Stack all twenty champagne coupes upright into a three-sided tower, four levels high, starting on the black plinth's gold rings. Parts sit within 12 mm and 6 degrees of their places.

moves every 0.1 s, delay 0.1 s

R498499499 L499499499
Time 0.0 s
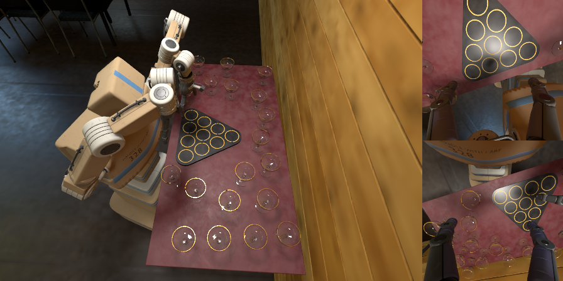C556 R463666379500600500537500593126t500426646i500574647e422624337 L473690432500600500463500407126t500575646i500426647e461624488

L499499500
L500498501499499499500
L503497503498498498500
L506495505498498497500e492501508
L509494508497497496500e488501511
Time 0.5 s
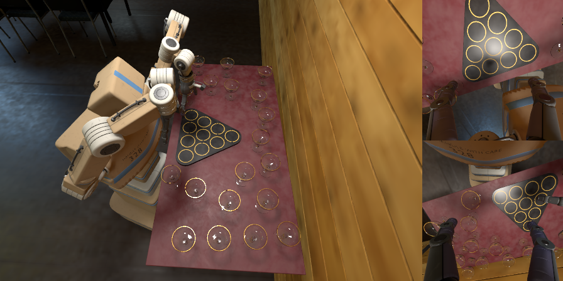C556 R463666379500600500537500593126t500426646i500574647e422624337 L474690433501600498465499406126t500575646i500426647e461625489

L511494510495495496500e486504516
L513493513494495495500e485506519
R499499500 L515492516493494494500e483509522
L516492518491494493500e482512524
L516493520490494493500e481516526
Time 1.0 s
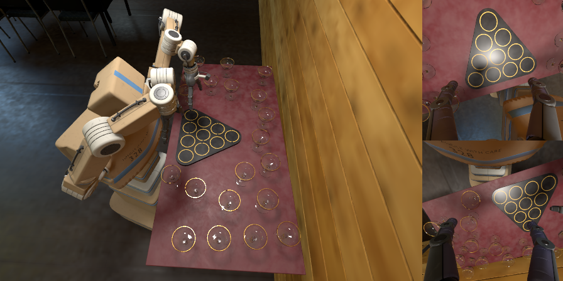C556 R463666379500600500537500593126t500426646i500574647e422624337 L482686440510599487473490404126t500575646i500426647e452627499

L516495522490495493500e481519527
L516497522489496493500e482524527
L516499521488496493500e485528526
L516502520487497493500e487532526
L515505517487500493500e491535524
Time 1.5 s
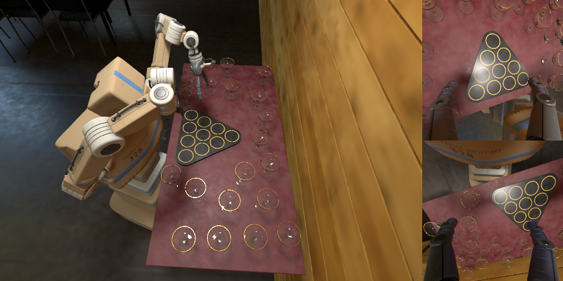C556 R463666379500600500537500593126t500426646i500574647e422624337 L492685451524591467479471407126t500575646i500426647e443640514

L515508513488502493500e497539522
L515510507489503493500e502538517
L515512500489505494500e508538513
L514513494490507493500e513539510
L514513488492509493500e518535506
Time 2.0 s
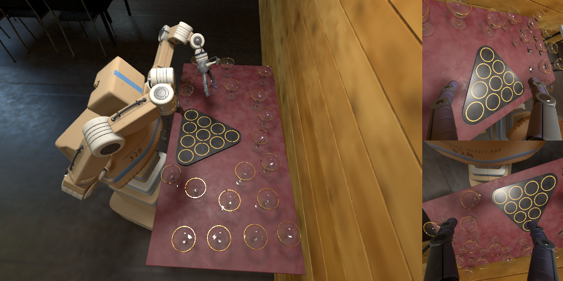C556 R463666379500600500537500593126t500426646i500574647e422624337 L501691455530577444469453418126t500575646i500426647e442661525

L513512482494510493500e523530501
L512511476496512492500e526525498
L511510473498513491500e529521494
L510508471500513491500e529513493
L508506471502513490500e528507490
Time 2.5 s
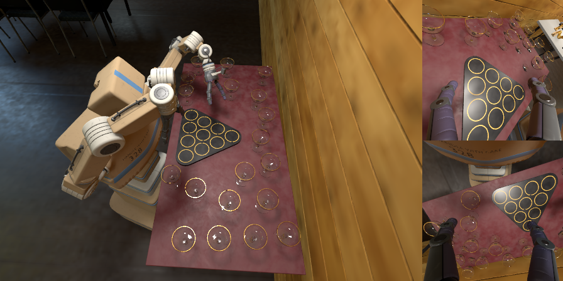C556 R463666379500600500537500593126t500426646i500574647e422624337 L508697443527568432445453431126t500575646i500426647e454676525

L506504472503513490500e526504489
L505504474505512490500e525501487
L505503476506511489500e522495487
L504501480507510489500e517490488
L503501483508509489500e514486489
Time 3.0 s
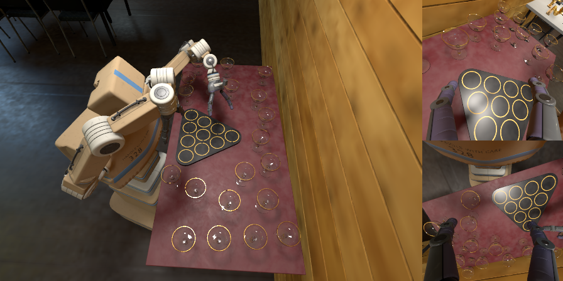C556 R463666379500600500537500593126t500426646i500574647e422624337 L512700429524569431423471444126t500575646i500426647e469677518

L504501487508507490500e511485490
L504500490507506491500e508485491
L504500493507505492500e507487492
L503499496506504493500e505489493
L503499497505503494500e503490495
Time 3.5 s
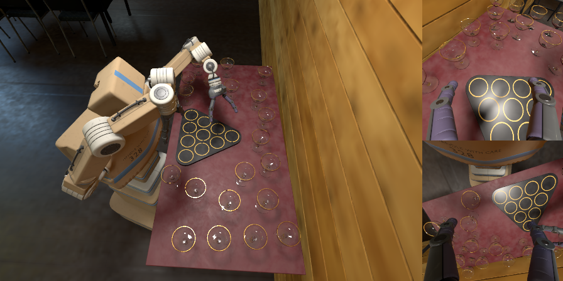C556 R463666379500600500537500593126t500426646i500574647e422624337 L515702424528574438413492451126t500575646i500426647e475669513

L502499498504502496500
L501499499503502497500
L500498499502501498500
hold
hold
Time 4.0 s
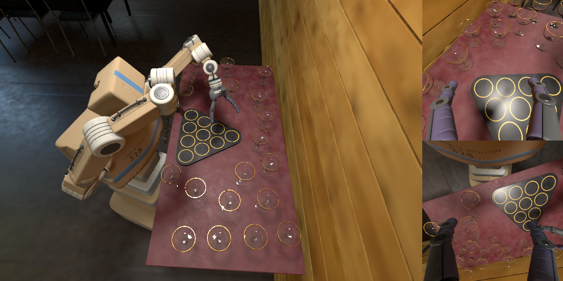C556 R463666379500600500537500593126t500426646i500574647e422624337 L517702423530575442411500454126t500575646i500426647e476666511

hold
hold
hold
L497497499
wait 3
L508498496501498500500t500493500i500507500
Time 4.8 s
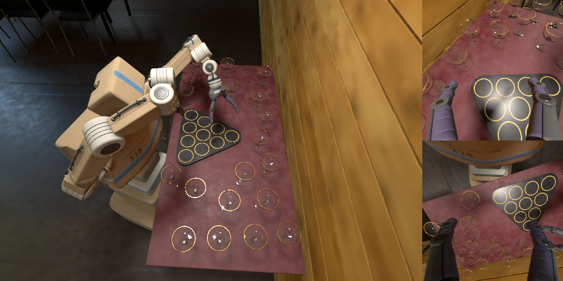C556 R463666379500600500537500593126t500426646i500574647e422624337 L516701423530575442411500454126t500575646i500426647e476665511

L519497492502496501500t500491502i500505502
L530500489502494502500t500487504i500520505
L536504487503492502500t500498499i500503499e519487475
L540509485503490501500i500499498e520487471
L542513484504490501500t500503498i500495497
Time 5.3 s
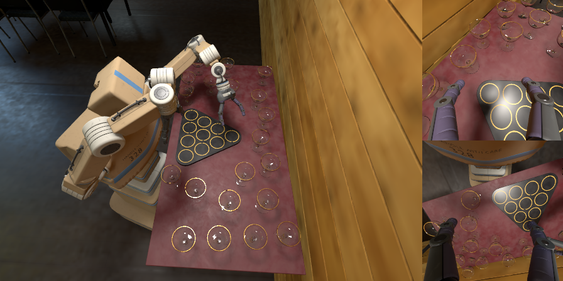C556 R463666379500600500537500593126t500426646i500574647e422624337 L528702419532578447415499447106t500563649i500440650e483661502

L542517485504490502500t500498499i500501498
L540519486503491502500t500497500i500502500
L538519487503491501500t500486501i500519502
L535517487503491501500t500499500i500501500
L529514489502493501500t500494501i500511501
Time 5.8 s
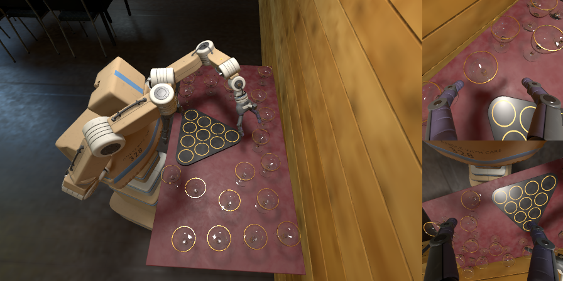C556 R463666379500600500537500593126t500426646i500574647e422624338 L551712411537583458425499433103t500560647i500441648e494658484

L522511492502495500500t500506499i500492498
L514506495501496500500
L507502496
hold
hold
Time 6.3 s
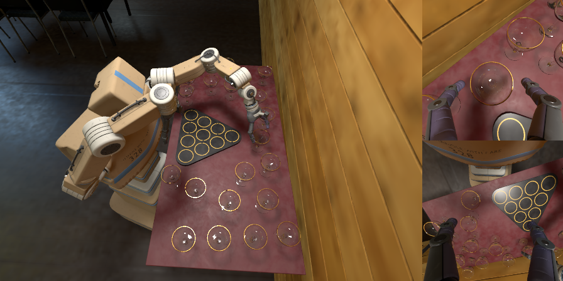C556 R463666379500600500537500593126t500426646i500574647e422624338 L562718407538585464432499427106t500562646i500439647e499659473

hold
hold
L500504499t500493500i500506500
L501510499500499499500
L500513499t500495500i500506500
L499512499i500506500
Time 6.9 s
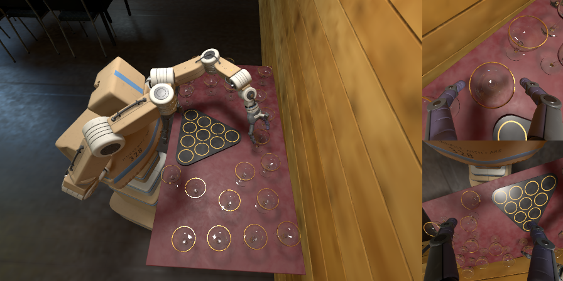C556 R463666379500600500537500593126t500426646i500574647e422624338 L563721407539585464432500427098t500557646i500442646e499661473

L499509500i500506500
L499505500t500499500i500506500
L498502499t500497500i500506500
Lt500496500i500506500
Lt500496500i500500501
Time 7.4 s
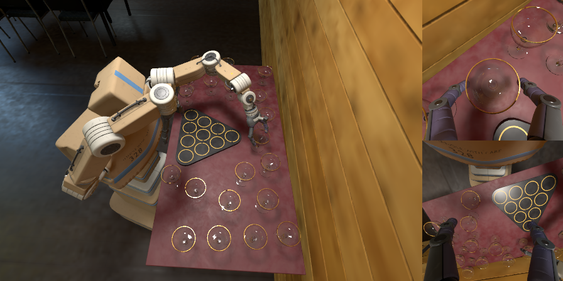C556 R463666379500600500537500593126t500426646i500574647e422624338 L563726407539585464432500426088t500555646i500450646e500663473

Lt500501500i500501501
L499498500t500496500i500509500
Lt500491500i500517499
Lt500487500i500521498
Lt500487500
L498497500t500485500i500521498
L498493500
L498487500
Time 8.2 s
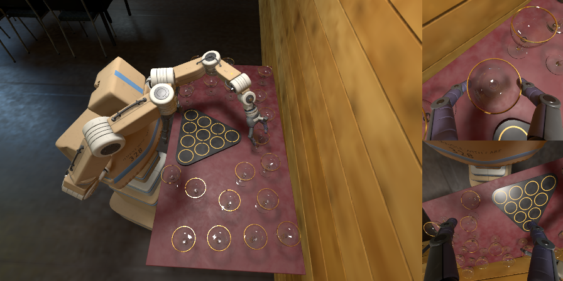C556 R463666379500600500537500593126t500426646i500574647e422624338 L563726407539585464432500426082t500552646i500454647e500663473

L495480501
L490474503
L480471509
L471471514500500501500
L463479517
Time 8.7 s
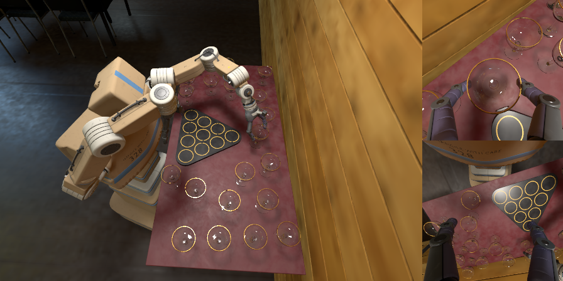C556 R463666379500600500537500593126t500426646i500574647e422624337 L559715409540584464432500426082t500552646i500453647e497658477

L456488520e483492531
L455498521e481495532
L458506519501501501500e484502529
L465509515
L473507511
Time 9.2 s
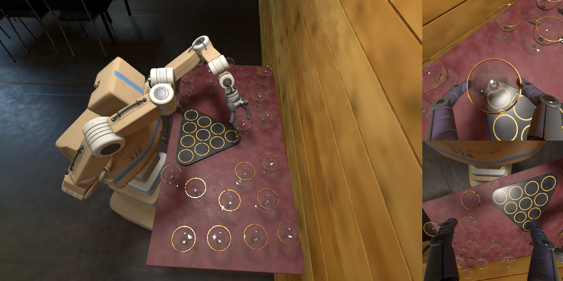C556 R463666379500600500537500593126t500426646i500574647e422624337 L538711420539584464432500427082t500552646i500453647e488656493

L482504507
L490501504
hold
hold
hold
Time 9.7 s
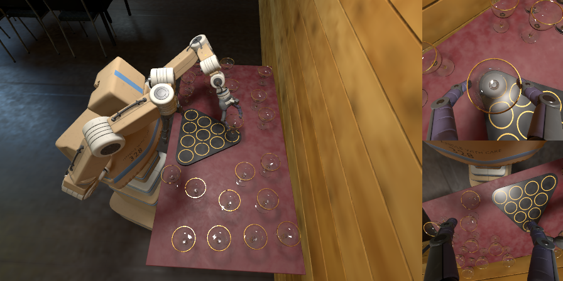C556 R463666379500600500537500593126t500426646i500574647e422624337 L530714424539585464432500427082t500552646i500453647e485658498

L498503499
L498508499
L498510500499500499500
L498510500
L499508500
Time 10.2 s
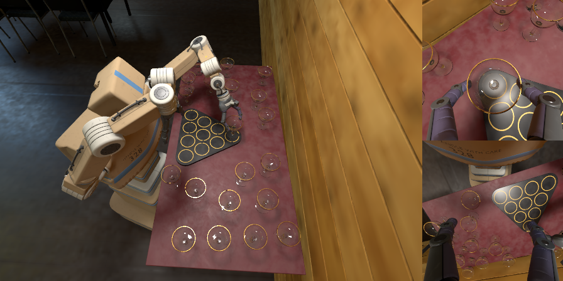C556 R463666379500600500537500593126t500426646i500574647e422624337 L529718423539585464432500427082t500552646i500453647e486660499

L499506499
L499504499
L498503499
L498502500
hold
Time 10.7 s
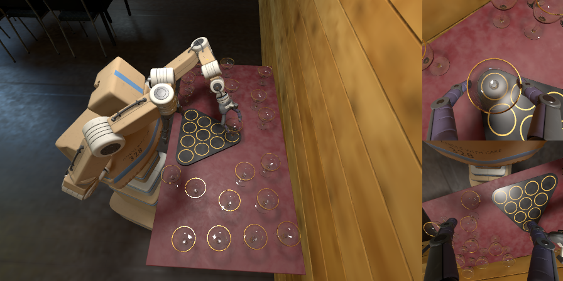C556 R463666379500600500537500593126t500426646i500574647e422624337 L529722423539584463432500427082t500552646i500453647e486662499

L499499500
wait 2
Lt500489500i500516499
Lt500496500i500505500
Lt500501500i500499500
Lt500503500i500497500
Lt500505500i500495500
Lt500513500i500484500
Lt500509500i500487500
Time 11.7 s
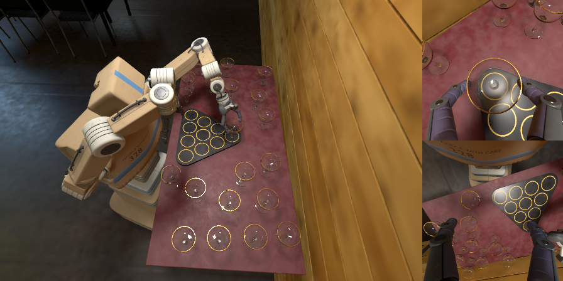C556 R463666379500600500537500593126t500426646i500574647e422624337 L529722423539585463432500427089t500556646i500450647e486662499

Lt500504500
Lt500499500
hold
hold
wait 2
L497492502
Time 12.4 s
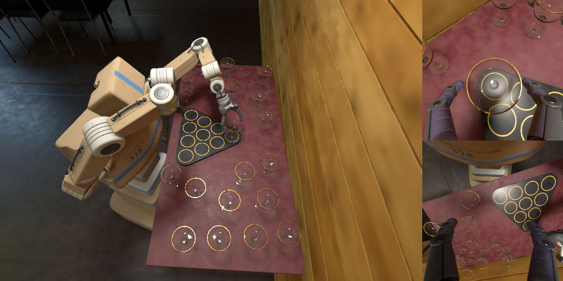C556 R463666379500600500537500593126t500426646i500574647e422624337 L529722423539584463432500427109t500563646i500438647e486662499

L495483504
L496474507501500500500
L498468508e491484502
L501472506e491482500
L503481502501498501500
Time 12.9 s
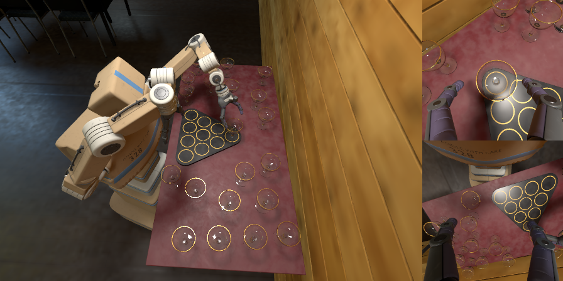C556 R463666379500600500537500593126t500426646i500574647e422624337 L529711427539585464432500427109t500563646i500438647e483658501

L503490499
L502494497500499500500
L501496497
L500498496
L499500494
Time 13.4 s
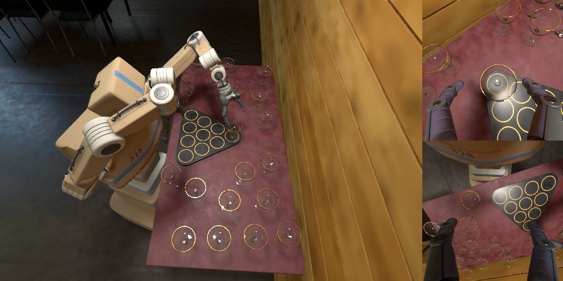C556 R463666379500600500537500593126t500426646i500574647e422624337 L530708426539585465433500426109t500563646i500438647e483654499

L499502493500501500500
L499502493
L499502495
L499500497
L499499498
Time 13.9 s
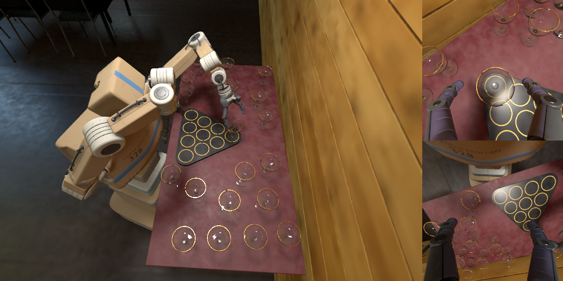C556 R463666379500600500537500593126t500426646i500574647e422624337 L531709423539585465433500426109t500563646i500438647e484654497

hold
hold
hold
R497493499e514505499 L498492500e506504498
R497485499e520503499 L498483500e511505497
R499478499500500499500e513493501 L499477500e512502495
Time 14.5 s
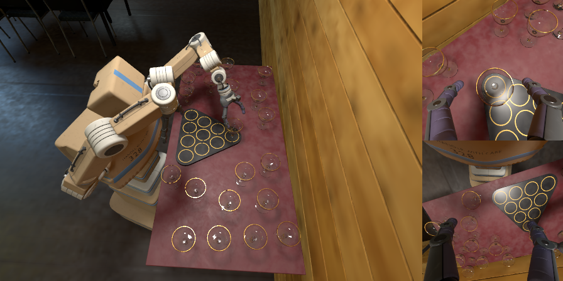C556 R463664379500600500537500593126t500426646i500574647e423625337 L530707423539585464432500426109t500563646i500438647e485654497

R499476500e504486503 L499476500e508495494
R498477500e502484502 L498477499e504488496
R499485499e502485501 L499484499e501486498
Re502492501 L499493499
hold
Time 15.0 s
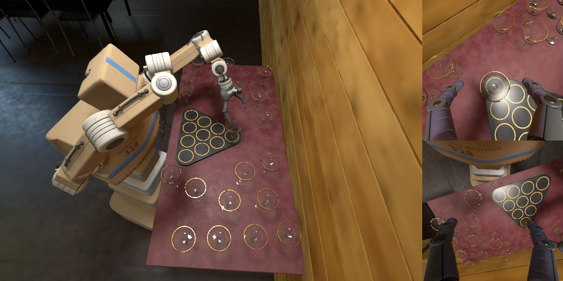C556 R463654379500600500537500593126t500426646i500574647e426617337 L531697423539585464432500426109t500563646i500438647e488650495

hold
R498498499500500500500
hold
hold
B494504506
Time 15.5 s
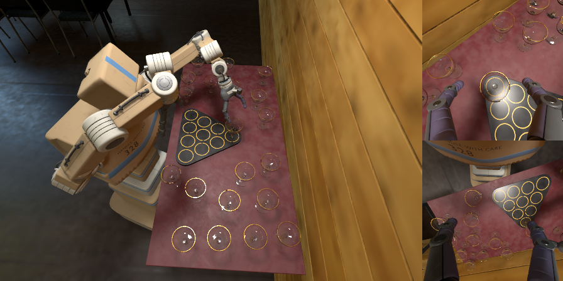C556 R463654379500600500537500593126t500426646i500574647e426617337 L531697423539585464432500426109t500563646i500438647e488650495

B483509517
B471515529
B460521539
B453524545
B447527551
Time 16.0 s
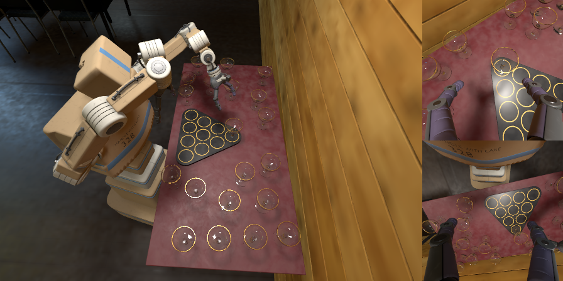C556 R454654398500600500528500596126t500426646i500574647e422616350 L517697448542585468440500420109t500563646i500438647e471650513

B445528553
B448526551
L500499497501500500500 B452524547
B460521539
B470516529
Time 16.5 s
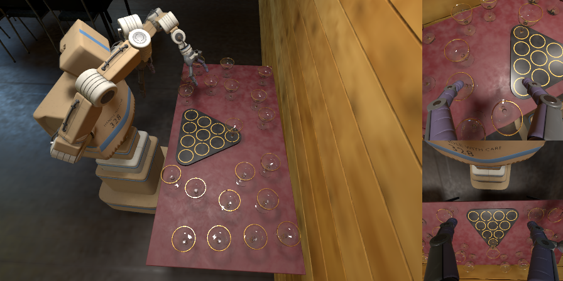C556 R430654431500600500510500600126t500426646i500574647e408616378 L483697492547585477456500410109t500563646i500438647e426650547

R501500497 B481510519
hold
hold
hold
hold
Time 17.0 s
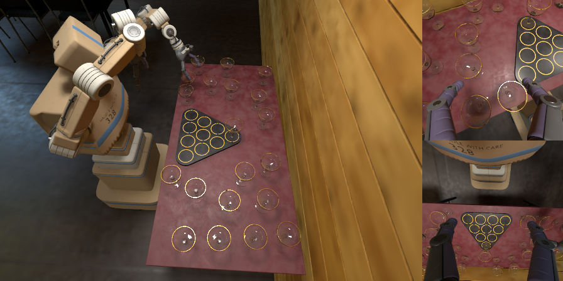C556 R425654437500600500505500600126t500426646i500574647e403617386 L475697501548585479460500408109t500563646i500438647e411650555

hold
L498498500
hold
hold
hold
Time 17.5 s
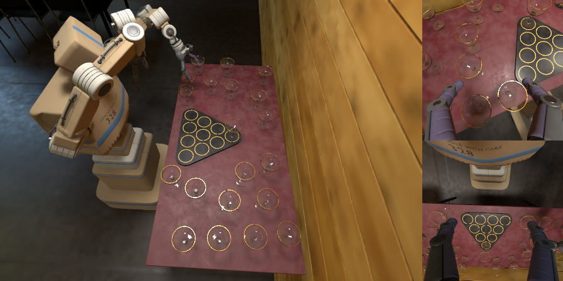C556 R425654438500600500505500600126t500426646i500574647e403617386 L474697501548585479460500408109t500563646i500438647e411650556

hold
hold
R497499498501502502500
R494497497502505506500
R491495496504510510500e504498487
R488493495507515514500e504495480
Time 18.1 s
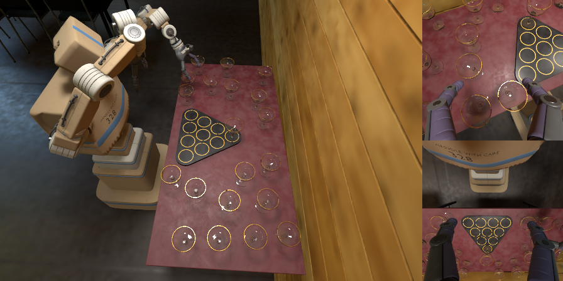C556 R423653437494600502510499599126t500426646i500574647e404617385 L474697501548585479460500408109t500563646i500438647e411650556

R487490496509520518500e506494473
R488487497511525522500e507495466
R494485499512530524500e506497460
R502483499513535525500e505499454
R512484497514539525500e503501449
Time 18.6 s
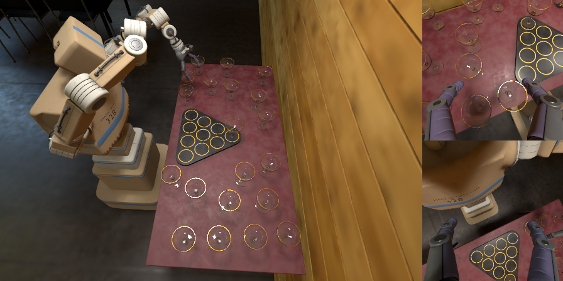C556 R418647437465589530556494583126t500426646i500574647e405613369 L474697501548585479460500408109t500563646i500438647e411650556

R523489492514542523500e501503446
R534497484511545520500e497506444
R542508474508547518500e493511443
R547522461504548515500e490515443
R547534449500547512500e487518446
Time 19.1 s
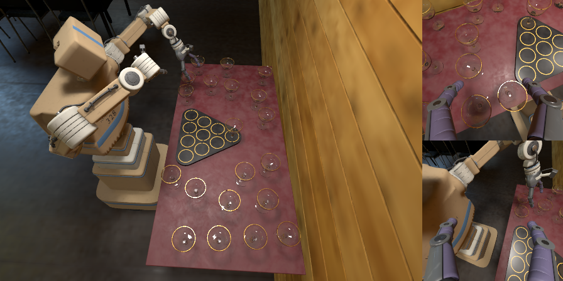C556 R436646430479565573598515515126t500426646i500574647e404615339 L474697501548585479460500408109t500563646i500438647e411650556

R541545437496544508500e484521450
R533554426492543506500e481524452
R523557420488539504500e480525457
R512556419486534502500e481525465
R503551422484529500500e481523471
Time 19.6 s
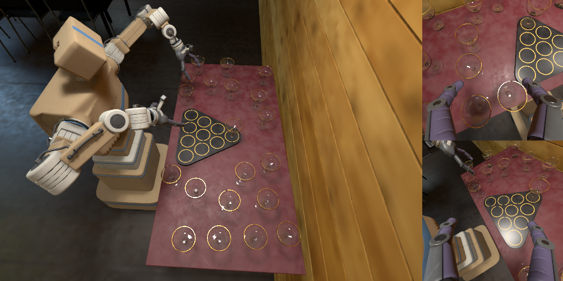C556 R456673393526572564577524441126t500426646i500574647e395628312 L474697501548585479460500409109t500563646i500438647e411650556

R497544427484524500500e483521477
R493535437485519499500e486518483
R491528449487515499500e489514488
R491519461489511499500e493511492
R494510476492507500500
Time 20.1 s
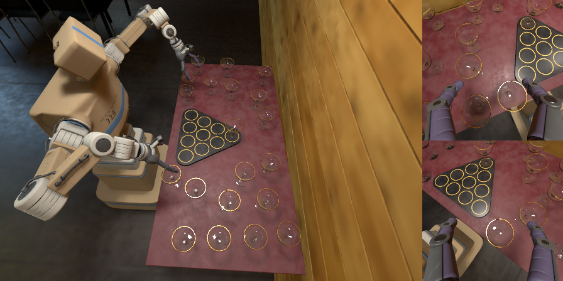C556 R454695358546583531549505413126t500426646i500574647e384640298 L474697501548585479460500408109t500563646i500438647e411650556

R497504489
hold
hold
hold
hold
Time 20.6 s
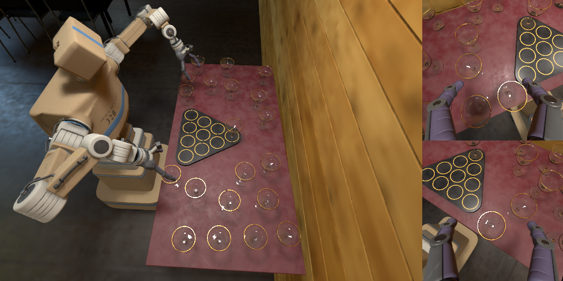C556 R453697353547585524546500411126t500426646i500574647e383642297 L474697501548585479460500408109t500563646i500438647e411650556

hold
R498497501
hold
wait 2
R498497500t500512500i500488500
R498494500t500509503i500489504
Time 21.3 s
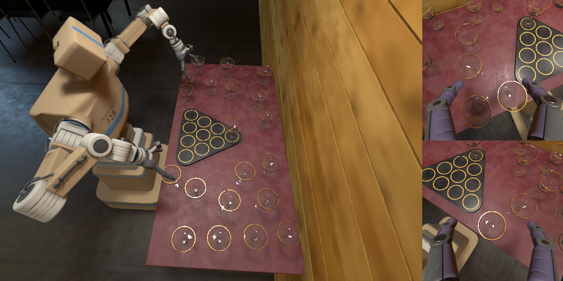C556 R453697353547585524546500411126t500426646i500573647e383642297 L474697501548585479460500408109t500563646i500438647e411650556

R498494499t500502499i500498499
R498495498499501500500t500500499i500499499
R498497497i500501498
R497498497499501501500t500503499i500498499
R496499496500501501500t500503501i500496501
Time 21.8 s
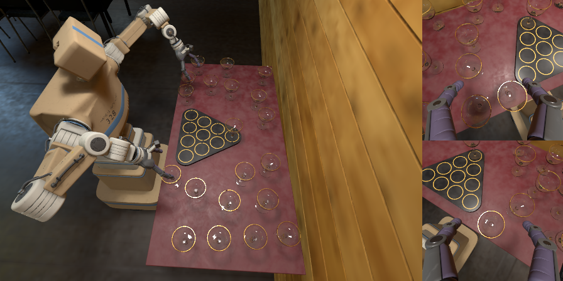C556 R452695352547585523545500411114t500434646i500565647e383641297 L474697501548585479460500408109t500563646i500438647e411650556

R496502496500501500500t500515502i500477502
R495512495t500502500i500498500
R495523494t500507501i500489501
R498534497501499499500t500494498i500510498
R501540503
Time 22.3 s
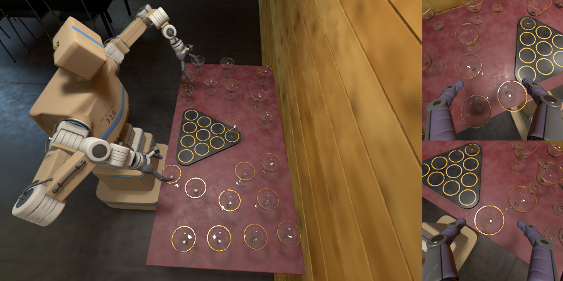C556 R450702350547585523544500410093t500443648i500553649e381645295 L474697501548585479460500408109t500563646i500438647e411650556

R503535507500499499500
R504526509500499499500e511504502
R503515507
R501507504
hold
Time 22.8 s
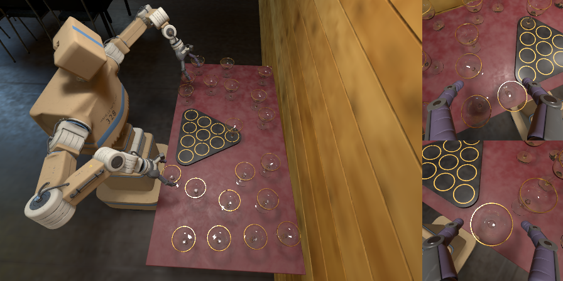C556 R452717353547585524545500411107t500438646i500562647e386650295 L474697501548585479460500408109t500563646i500438647e411650556

hold
hold
R499504500t500507500i500495500
R500510500
R500512500i500495500
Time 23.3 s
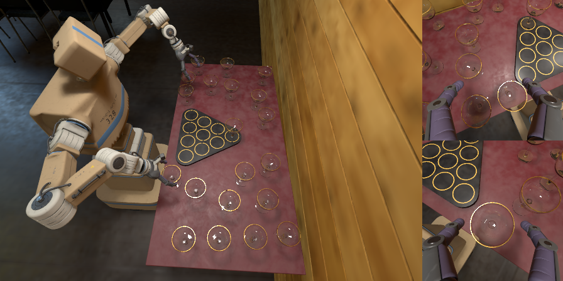C556 R452719353547585524545500411101t500441646i500559647e386651295 L474697501548585479460500408109t500563646i500438647e411650556

R499512500i500495500
R498509500501500500500i500495500
R499505500t500501500i500495500
R499502500t500503500i500495500
Rt500503500i500495500
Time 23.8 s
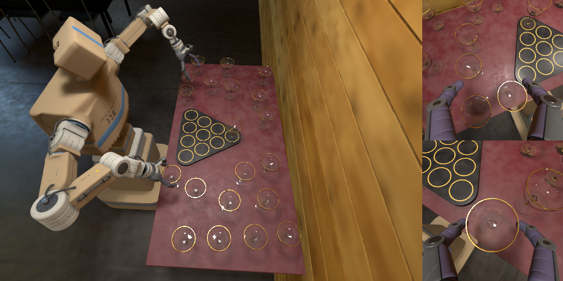C556 R453725353547585525545500411090t500445646i500552647e387654294 L474697501548585479460500408109t500563646i500438647e411650556

Rt500504500i500495500
Rt500503500i500501500
Rt500500501i500497500
Rt500505501i500489500
Rt500510500i500481499
Rt500513500i500480499
R499498500t500515499i500479498 L500499500t500499500i500501500
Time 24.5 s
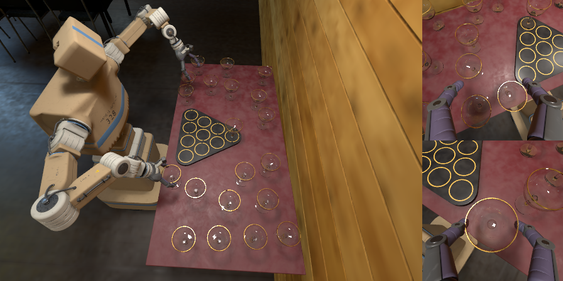C556 R453725353547585525545501411082t500448646i500548647e387654294 L474697501548585479460500408109t500563646i500438647e411650556

R499493500 L506498500
R500487501 L514498501499500499500e502494496
R502480504499500500500 L522499501499500498500e502491495
R506474507 L528500502499500497500e504492494
R513470514 L531503502498499496500e507495492
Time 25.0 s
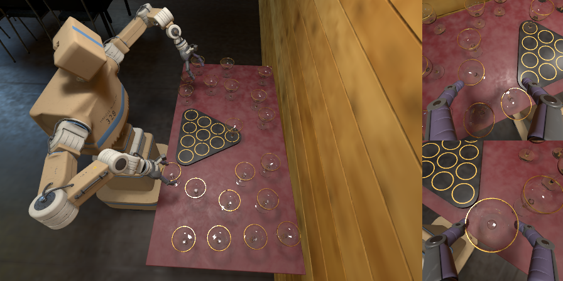C556 R453719354547585524545500411082t500449646i500548647e387652295 L482697501549584478459500409108t500563646i500438647e412648554

R519469522 L531507502498499496500
R525475530 L532510501499500496500
R530484534 L532512501499500496500
R532494535e535486535 L530513501499500496500
R532500536e534491536 L529513501499500496500
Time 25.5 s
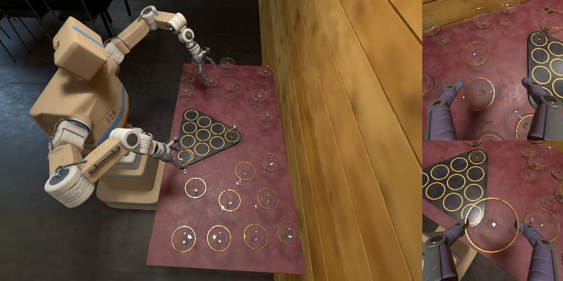C556 R467708368547585524545500411082t500449646i500548647e400640307 L500703502554581477460500408108t500563646i500438647e417648550

R532503536e533497537 L529514501498499497500
R533504535e531501538 L529514501498499497500
R533504535 L529515501499500496500
R532504534 L528515501499500496500
R533505535 L528515500499499497500e515507481
